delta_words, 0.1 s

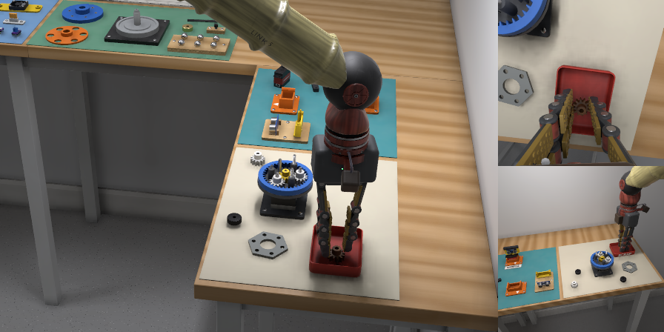R 152 813 1016, 0 100 0, 100 0 4, 22. Camera 849, 1 56 83, 100 -2 0

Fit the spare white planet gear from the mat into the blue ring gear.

R up 1 away 1 tipaway 0 open 7
